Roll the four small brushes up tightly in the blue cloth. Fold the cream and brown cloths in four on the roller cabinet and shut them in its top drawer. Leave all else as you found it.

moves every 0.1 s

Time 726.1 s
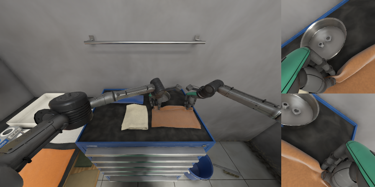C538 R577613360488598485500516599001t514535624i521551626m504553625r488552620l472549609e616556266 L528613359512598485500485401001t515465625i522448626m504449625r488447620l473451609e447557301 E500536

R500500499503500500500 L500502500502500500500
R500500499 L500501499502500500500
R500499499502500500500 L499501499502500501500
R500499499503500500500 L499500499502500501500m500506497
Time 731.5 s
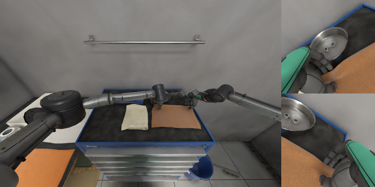C538 R577607357487599505500495600026t515526624i521567625m504568625r488568621l472570609e622552255 L528608356512599505500505400027t515474624i521432626m504432625r487432622l473430609e441555301 E500536

R500492499 L500493498
R500491498 L500490498
R500489497 L499489497
R500487496499500499500 L499487496499500499500
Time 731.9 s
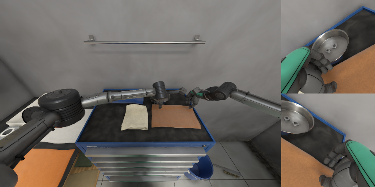C538 R577604356487599505500495600026t515526624i521567625m504568625r488568621l472570609e623551254 L528604355512599505500505400027t515474624i521432626m504432625r487432622l473430609e441554301 E500536

R500486495498500499500 L500486495498500500500
R500486495498500500500 L500485495497500500500
R500486495498500500500 L501485495
R500486496498500500500 L500486495498500500500
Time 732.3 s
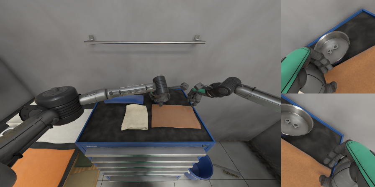C538 R577598354488599502500498600026t515526624i521567625m504568625r488568621l472570609e623549254 L528598353512599502500502400027t515474624i521432626m504432625r487432622l473430609e440552302 E500536

R500487496498500500500 L500486495498500500500
R500491497498500500500 L499491497
hold
L500500500
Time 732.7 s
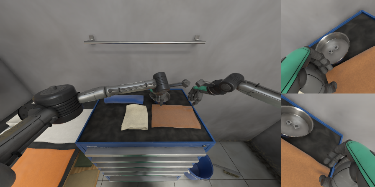C538 R577595353488599500500500600026t515526624i521567625m504568625r488568621l472570609e623549254 L528595352512599500500500400027t515474624i521432626m504432625r487432622l473430609e440551302 E500536

hold
hold
R495499501500493500500t500494500i500506500m500506500r500506500l500506500 L499499496500507500500t500505500i500495500m500495500r500495500l500494500e492496500
R489498502501487499500t500488500i500512500m500512500r500511500l501510500 L497499492500513501500t500511500i500489500m500489500r500489500l500489500
R485498502501483499500t500488500i500512500m500512500r500511500l501510500 L495498491500517501500t500512500i500488500m500488500r500489500l500488500
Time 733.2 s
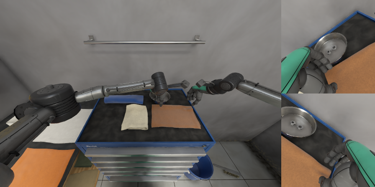C538 R575595353488599499492500600037t515521624i521573625m504573625r488573622l472575609e623549255 L528595351512599499491500400036t515478624i521428626m504428625r487427622l473425609e437550302 E500536

R485498502500482499500r500508500l500507500 L496498491500517501500r500492500
R486498502500482500500l500504500 L496498491500517500500
R486498502501482500500 L497498490500517500500
R486499501501482499500l500501500 L497498490500517501500
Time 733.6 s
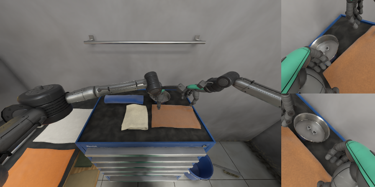C538 R569595354490599497467499594052t515513624i521580625m504581625r488581622l473582609e621551258 L526594347510599497468500405052t515486624i521420626m504420625r487419622l473417609e431550301 E500536

R486498501500482499500 L497499490500517501500
R486498501500482499500 L496499490500517501500
R486498502500483500500 L496499491500517500500
R485499502500483499500e493501513 L496498491500517500500e487497497
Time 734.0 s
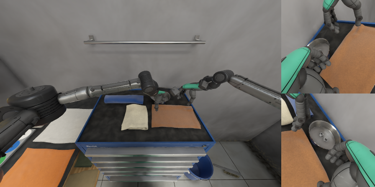C538 R564594355492600495445500583052t515513624i521580625m504581625r488581622l473583609e619553263 L525594343508600495446500416052t515487624i521420626m504420625r487419622l473417609e426550300 E500536

R485499502500482499500 L497498490500517500500
R484500501501482499500 L497499491500517501500
R483501500500482500500 L499501491500517501500
R481503500500483500500 L500502493500517500500
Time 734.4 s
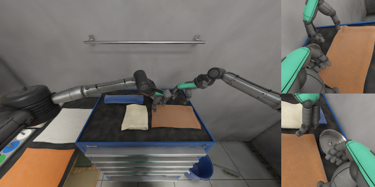C538 R557594355494600494426500567052t515513624i521580625m504581625r488581622l473583609e615554269 L524594339506600494427500431052t515487624i521420626m504420625r487419622l473417609e423550299 E500536

R480503500500482500500 L501503493500517500500
R479504500500482500500 L501504493500517500500
R479503501500482500500 L501504493500517500500
R479504500500483500500 L501503493500517500500
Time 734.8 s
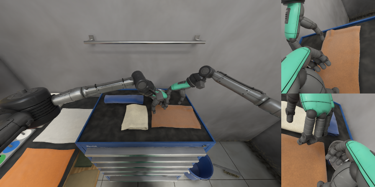C538 R549596355496600492411500546052t515513624i521580625m504581625r488581622l473583609e609556276 L524595336504600493413500450052t515487624i521420626m504420625r487419622l473417609e422551298 E500536

R479504500500483500500 L502503493500517500500
R479504500500483500500 L502504493499517500500
R479504500500482500500 L502504493500517500500
R480504500500482500500 L501504493500517500500
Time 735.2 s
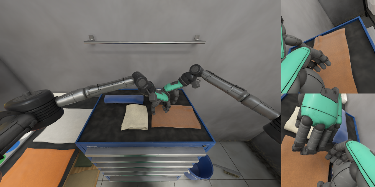C538 R541597355498600492403500523052t515513624i521580625m504581625r488581622l473583609e601558283 L525597334502600492404500473052t515487624i521420626m504420625r487419622l473417609e424554298 E500536

R480505500500483500500 L501504493500517500500e506503501
R482505500500486499500 L501505494500517500500e508502502
R484507500500489499500 L502505495500516500500
R488508500500494500500 L502508496500511500500
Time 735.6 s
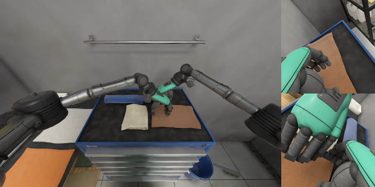C538 R533600355500600491400500503052t515513624i521580625m504581625r488581622l473583609e593559288 L525599331500600491400500496052t515487624i521420626m504420625r487419622l473417609e427555299 E500536

R490510500 L501509497500505500500
R491511499 L500512498
R491511499 L501512499
R491511500 L500513500
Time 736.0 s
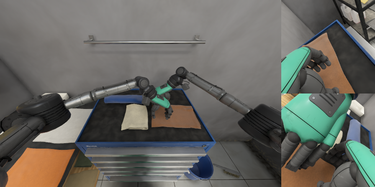C538 R529604355500600491400500501052t515513624i521580625m504581625r488581622l473583609e591561289 L526603330500600491400500501052t515487624i521420626m504420625r487419622l473417609e428557299 E500536

R492510500e496501502 L500512500
R495506500 L500509500
R498502500
hold
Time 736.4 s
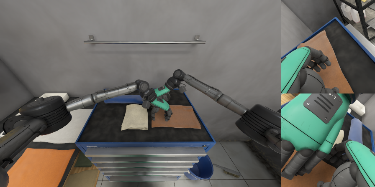C538 R527607356500600491400500501052t515513624i521580625m504581625r488581622l473583609e590561290 L526607330500600491400500500052t515487624i521420626m504420625r487419622l473417609e428559298 E500536

hold
hold
R501502499 L500502500
R501506499 L500506500
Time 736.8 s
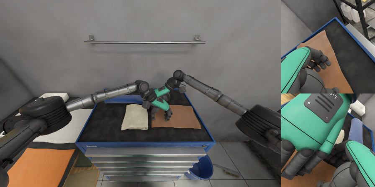C538 R527608355500600491400500501052t515513624i521580625m504581625r488581622l473583609e590561290 L526608330500600491400500500052t515487624i521420626m504420625r487419622l473417609e428559298 E500536

R501508498 L500508499
R500508498 L500508499
R500507498 L500508499
R501508498500499500500 L500508500
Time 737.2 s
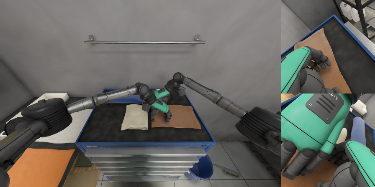C538 R528611355500600491400500501052t515513624i521580625m504581625r488581622l473583609e590563289 L526611330500600491400500500052t515487624i521420626m504420625r487419622l473417609e428561298 E500536

R501508498 L500508499
R501507498 L500507499
R500504499 L500505499
hold
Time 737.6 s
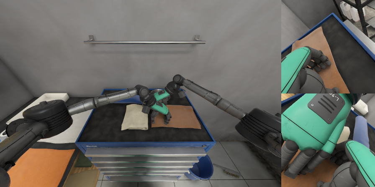C538 R528614354500600491400500500052t515513624i521580625m504581625r488581622l473583609e590564289 L526614330500600491400500500052t515487624i521420626m504420625r487419622l473417609e429562297 E500536

hold
L500499500
hold
R500500500 L500500500
R500501500 L500501500
R500502499 L500502500
R500503499 L500503500
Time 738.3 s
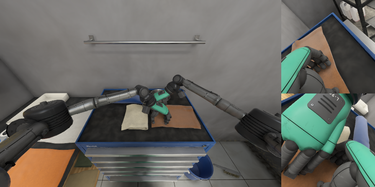C538 R528614354500600491400500500052t515513624i521580625m504581625r488581622l473583609e590564289 L526614330500600491400500500052t515487624i521420626m504420625r487419622l473417609e429562297 E500536

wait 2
R500501500 L500501500
hold
Li500500499
Rt500503500i500497500m500497500r500497500l500498500 Lt500496500i500503499m500503500r500503500l500502500
Rt500505500i500495500m500495500r500495500l500495500 L500501500t500494500i500505500m500505500r500505500l500504500
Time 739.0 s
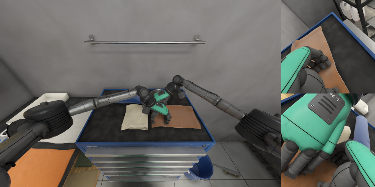C538 R528614354500600491400500500050t515514624i521579625m504579625r488580622l473581609e590564289 L526615330500600492400500500049t515485624i521421625m504421625r487421622l473418609e429563297 E500536

R500502500 L500502500r500505500l500504500
Rt500505500i500495500m500495500r500495500l500495500 Lt500496500i500505500m500505500r500505500l500504500
Rt500504500i500495500m500495500r500495500l500495500 L499502500t500496500i500505500m500505500r500505500l500504500
R500502500t500504500m500495500r500495500l500495500 L499502500t500496500i500505500r500505500l500504500
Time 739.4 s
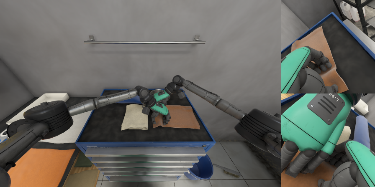C538 R528615354500600492400500500040t515518624i521573625m504573625r488573622l473575609e590565289 L526615330500600492400500500038t515480624i521427625m504427625r487427622l473424609e429563297 E500536

Rt500504500i500496500m500495500r500495500l500495500 L499503500499500500500t500496500i500505500m500504500r500505500l500504500
Rt500504500i500496500m500495500r500495500l500495500 Lt500496500i500505500m500504500r500505500l500504500
R500503500t500504500i500496500m500496500r500495500l500495500 Lt500496500i500505500m500504500r500506500l500504500
Rt500505500i500496500m500496500r500495500l500495500 Lt500495500i500505500m500504501r500506500l500505500
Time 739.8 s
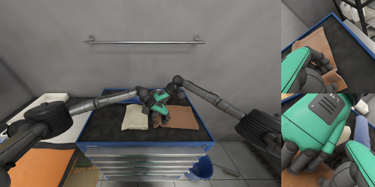C538 R528615354500600492400500500032t515520624i521568625m504567625r488567622l472569609e590565289 L526615330500600491400500501029t515476625i521432625m504432625r487432622l472429609e429563297 E500536

R500502500t500505500i500496500m500496500r500495500l500495500 Lt500495500i500505500m500504501r500506500l500505500
Rt500505500i500496500m500496500r500495500l500495500 Lt500495500i500505500m500504501r500506500l500505500
Rt500505500i500495500m500496500r500495500l500495500 L500503500t500495500i500505500m500505500r500506499l500505500
Rt500506500i500495500m500496500r500495500l500495500 Lt500495500i500506500m500505500r500507499l500506500
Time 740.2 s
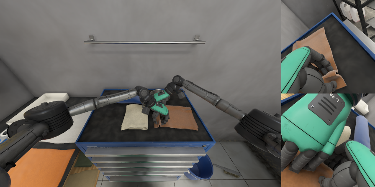C538 R528615354500600492400500500023t515524625i521563625m504562625r488562622l472562609e590565289 L526615330500600491400500501019t515472625i521438626m504437625r487438622l472435609e429563297 E500536

R500503500t500506500i500495500m500496501r500495500l500495500 Lt500494500i500506500m500505500r500506499l500506500
Rt500506500i500495500m500496501r500494500l500495500 Lt500493499i500506499m500505500r500506500l500506500
Rt500507500i500495500m500496501r500494500l500495500 Lt500492499i500507499m500505500r501505500l500506500
Rt500508500i500494500m500495500r500494500l500495500 Lt500492499i500506500m500505500r501506500l500506500
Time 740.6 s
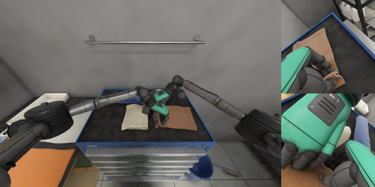C538 R528615354500600492400500500014t515528625i521558626m504557626r487555622l472556609e590565289 L526615330500600491400500501011t515469625i521444626m504442625r487444622l472443610e429563297 E500536

R501503501t500508499i500494500m500495500r500494500l500494500 Lt500497499i500505500m500505500r500507499l500506500
R501503501t500504499i500493500m500494500r500494499l501494500 L499503500i500507499m500505500r500507499l501506500
Ri500492499m500494500r500494499 Li500508498m500506500r500507499l501506500
R501503501i500494498m500494499 Lm500506500
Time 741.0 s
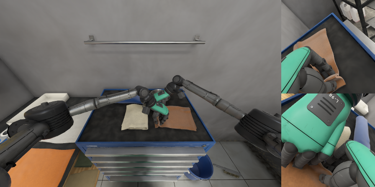C538 R528614354500600492400500500010t516528625i521554627m504552626r487549622l473550609e590565289 L526615330500600491400500501010t514473625i522449626m504447626r487449623l472450610e429563297 E500536

R501503501t499506499 Lm500506499
Rt500516496i499492497m500497498 Lt501490498i499503499m500502499r501504499
R502503501t501525493i499488496m500495497 L498503500t502480495i499507497m500504497
R502502501t502531489i498485494m501493496 Lt503472491i498511495m500506496
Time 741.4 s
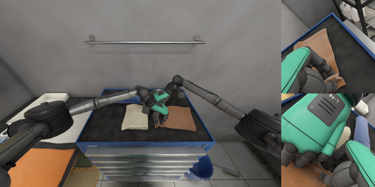C538 R528614354500600491400500500007t516529625i521551626m504551626r487548622l473549609e590565289 L526615330500600491400500501008t514471625i522450625m504448625r487450623l473451610e429563297 E500536

L499503500t503470490i498513495r501506497
R501503501
Lm501507497
Lt504471490i500514494m501508497
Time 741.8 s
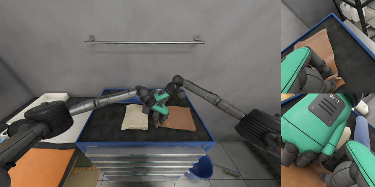C538 R528614354500600491400500500005t515531625i517551625m505551626r487548622l473549609e590565289 L526615330500600491400500501006t513470625i520450625m504449625r487451622l473452610e429563297 E500536

hold
Rm500492496
Lt504470490
Lm501509496
Rt503528490
Lt504470489i495514494
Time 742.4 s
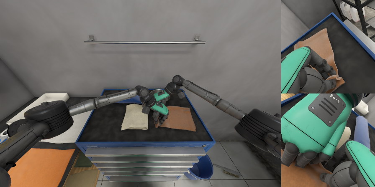C538 R528614354500600491400500500005t515531625i517551625m504551626r487548622l473549609e590565289 L526614330500600491400500501005t514469625i524451625m504449626r487451622l473452610e429563297 E500536

hold
hold
R501502502 Li493512495
hold
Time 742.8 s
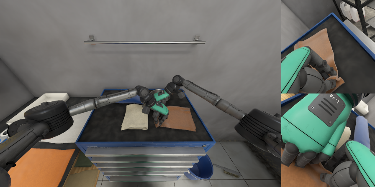C538 R528614354500600491400500500005t515531625i517551625m504551626r487548622l473549609e590565289 L526614330500600491400500501004t513469625i523451625m504449626r487451622l473452610e429563297 E500536

R501503501
Li498515494
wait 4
R501500501 L499501500
R501498501 L499499500
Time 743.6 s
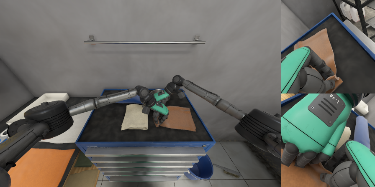C538 R528614354500600491400500500005t515531625i517551625m504551626r487548622l473549609e590565289 L526614330500600491400500501005t512469625i519450625m504449626r487451622l473452610e429563297 E500536

R502497501 L500497500
R502495501 L500496500
R501494501i503484494 L500495499
R500493500 L500494499
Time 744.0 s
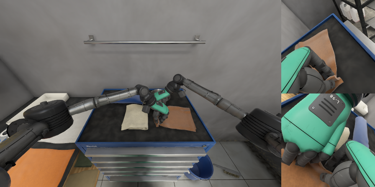C538 R528612354500600491400500500005t515531625i517551625m504551626r487548622l473549609e590564288 L526613330500600491400500501004t511469625i519450625m504449626r487451622l473452610e429562297 E500536

R501493500 L500493499
R502493501500501500500 L501493499
R502492501 L502492500
R503491500 L503492499
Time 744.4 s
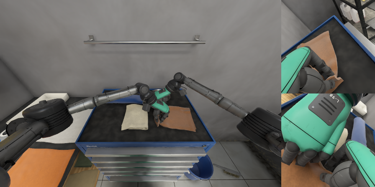C538 R528610354500600491400500501005t515531625i517551625m504551626r487548622l473549609e591563288 L526610330500600491400500501004t511469625i519450625m504449626r487452622l473452610e429561298 E500536

R504490500 L504491499
R504491500 L504491499
R504491501 L504490500
R504491501 L504490500
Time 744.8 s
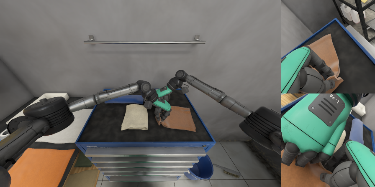C538 R530606354500600491400500501005t515531625i517551626m504551626r487548622l473549609e592562288 L528607330500600491400500501004t511469625i519450625m504449626r487452622l473452610e430560298 E500536

R504490501 L504490499501500500500
R504491500 L504491499
R503494500 L502494499
hold
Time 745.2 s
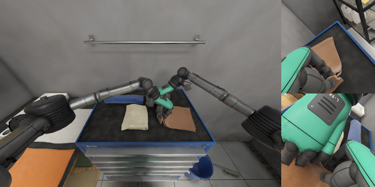C538 R531603354500600491400500501005t515531625i517551625m504551626r487548622l473549609e593561288 L529603330500600492400500501004t511469625i519450625m504449626r487452622l473452610e431558299 E500536

hold
hold
R505496500 L504497499500500501500
R510493499500500501500 L509494499
R513491499500501502500 L512492498500501501500
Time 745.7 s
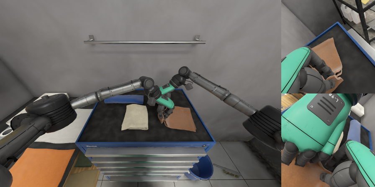C538 R533602354499600491400500501005t515531625i517551626m504551626r487548622l473549609e594560287 L531602330499600492400499501004t511469625i519450625m504449626r487452622l473452610e433558299 E500536

R513492499500501503500 L512492498500501501500
R513492499 L512492499
R513493499500501502500 L512492499499500501500
R513494499500501503500 L512494499499500502500
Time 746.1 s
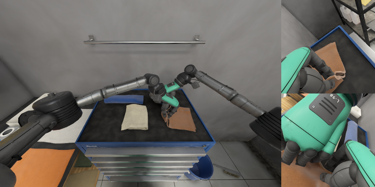C538 R538599353496600491400496502005t515531625i517551626m504551626r487548622l473549609e597560285 L536599329498600491400498502004t511469625i519450625m504449626r487452622l473452610e438556301 E500536

R514496499500501503500 L513495498500501502500
R515498498500500503500t503528490 L513497498501501502500
R515499498500500503500 L513499497501500502500
R515499498500501504500 L514500497500500502500e516493502
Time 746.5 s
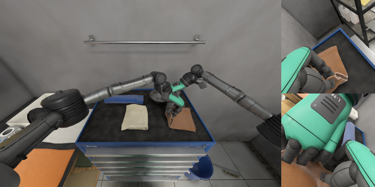C538 R543598353492599492400492503005t515531625i517551626m504551626r487548622l473549609e600560283 L541598329495599491400495503004t511469625i519450625m504449626r487452622l473452610e444554301 E500536

R514499498500501504500 L514500498500500502500
R515500498500501504500e508499494 L514499498500501502500
R514501498500501503500e507498494 L513501497500501503500
R514502498500501503500e507499493 L512502498
